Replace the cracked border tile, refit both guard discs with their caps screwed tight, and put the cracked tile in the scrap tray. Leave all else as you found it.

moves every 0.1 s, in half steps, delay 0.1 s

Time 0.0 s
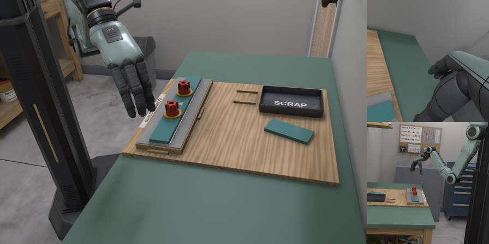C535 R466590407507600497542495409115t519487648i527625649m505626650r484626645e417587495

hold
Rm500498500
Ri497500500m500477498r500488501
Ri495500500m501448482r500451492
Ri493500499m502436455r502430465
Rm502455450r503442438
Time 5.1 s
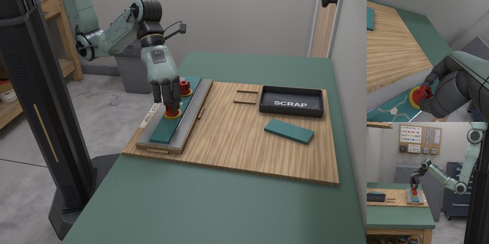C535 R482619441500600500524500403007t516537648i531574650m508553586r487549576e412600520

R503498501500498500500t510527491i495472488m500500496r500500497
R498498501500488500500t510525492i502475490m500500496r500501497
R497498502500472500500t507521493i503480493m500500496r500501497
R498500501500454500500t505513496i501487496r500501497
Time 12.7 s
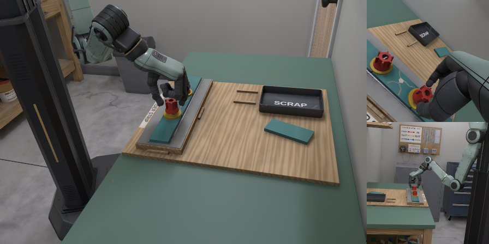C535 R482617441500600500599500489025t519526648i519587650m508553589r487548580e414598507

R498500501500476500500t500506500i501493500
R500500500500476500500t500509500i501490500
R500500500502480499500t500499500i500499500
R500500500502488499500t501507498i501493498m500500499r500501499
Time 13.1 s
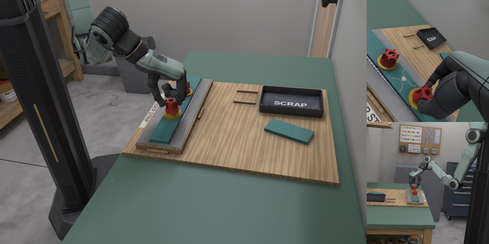C535 R482617441500600500600500505014t520533648i520579650m508553589r487548580e415597504

Rt502518496i503483495m500500496r500500497
Rt503529492i505473491r500500496
R500498500t502523493i504478492m500500496
R500496500t502523493i503476492m500500496r500500497
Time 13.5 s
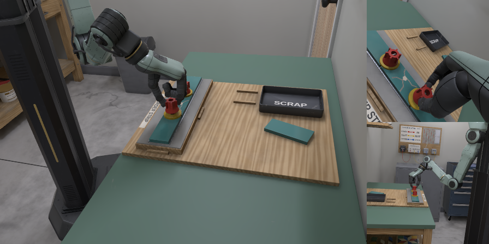C535 R482617441500600500600500508009t520537648i522576649m508553585r487548576e416596502

R500494500t502523492m500500496r500500497
R500492500i503475491m500500496r500500497
R500490500t503525492m500500496r500501497
Rt503525491i505474490r500501497
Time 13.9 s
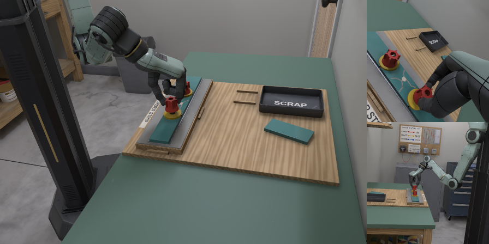C535 R482615441500600500600500508009t520536648i521576649m508553580r487548573e416596502

R500498500t503526491m500500497r500501497
Ri504474490m500501497r500501497
Ri503473489r500501498
R500496500
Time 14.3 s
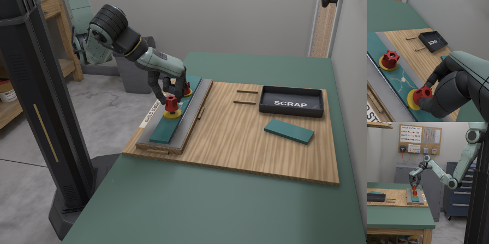C535 R482615441500600500600500508009t519536648i522576649m508553576r486550569e416596501

R500482500500504500500r500502499
R503468501500508500500
R513472498500518500500t504527490i503474490
R523486494500528500500
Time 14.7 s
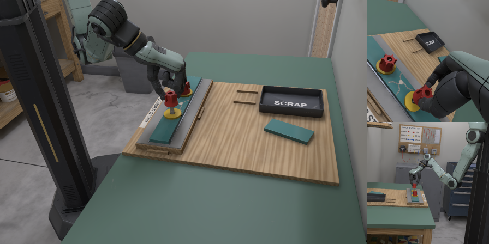C535 R483610441500600500600500503010t519536648i522576649m508554576r486552567e417596500

R530498492500532500500
R535504491500534500500
R538508491500534500500
R538512491499534498500
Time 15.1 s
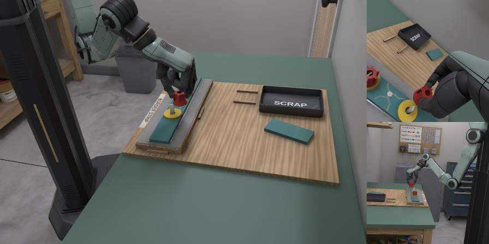C535 R490610439500600501598500478009t520537648i521576649m508554576r486552567e418596502

R537514490497534499500
R537516490497532499500
R539520490499532498500
R539524490500534500500
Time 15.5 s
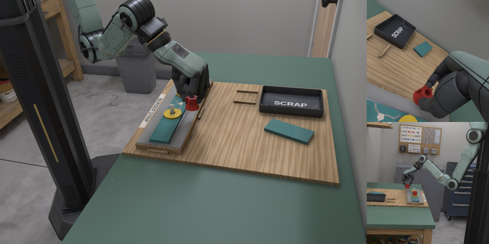C535 R498613437500600500589500454009t520537648i521576649m508554576r486552567e421596505

R538526491500534500500
R535528491499534498500
R532534493497532499500
R527538494497530499500
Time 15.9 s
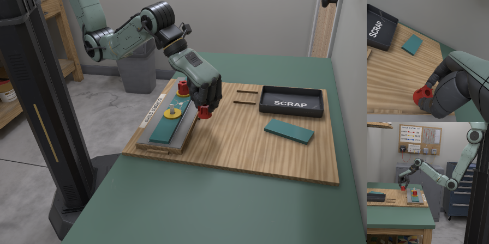C535 R506619435501600501574500433009t520537648i521576649m508554576r486552567e424596506

R517540496499524498500
R506538498500514500500t505526490
R502528499500506500500
R500514500
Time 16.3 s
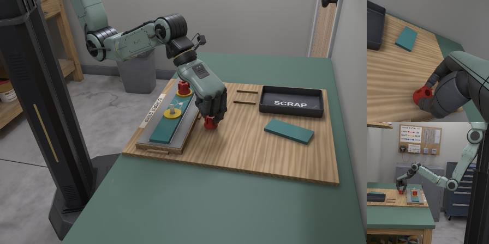C535 R510628434500600501563500422009t520536648i521576649m508554576r486552567e425596508

R498506501
hold
hold
R500502500t502520494i503480494
R500502500502500499500t501507498i501493498
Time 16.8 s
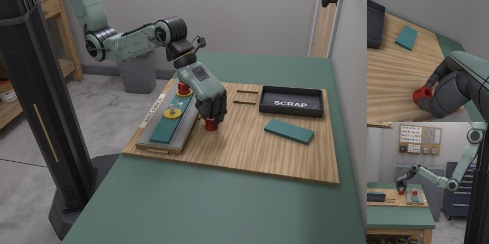C535 R510629434501600500563499422010t521536648i521576649m508554576r486552567e424596509

Rt500499500i500501500
hold
hold
R500498500t500499500i500501500
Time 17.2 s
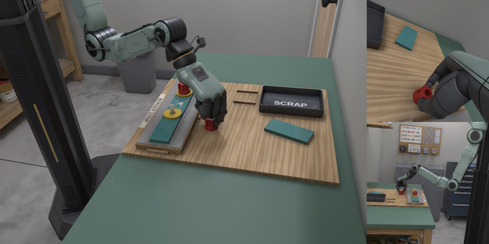C535 R510629434502600501563500422013t521534648i521578650m508554576r486552567e424596509

R500478500t500497500i499502500
R499456503500502500500t500492500i499507500m500499504r500498503
R491442518500510500500t499488500i499511500m500499507r500497507
R481436537500518500500t499488500i499512500m500500507r500497508
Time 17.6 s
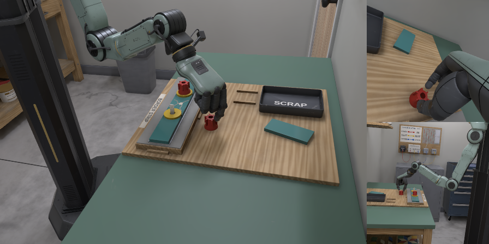C535 R509622435502600501561499421020t521529648i520583650m508553578r487551569e425596508

R471444558501524502500t499491500i500509500m500500507r500499507
R464456575499528503500i500505500m500500507r500500505
R459468583499528503500
R459478586501528502500r500500502
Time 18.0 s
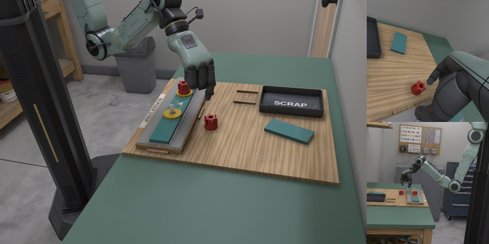C535 R502611448502600499545499411036t519518648i520594650m508553588r487549578e423597514

R456488585502526503500
R457496582502524503500
R466504568501518502500
R477508549501512502500m500500501
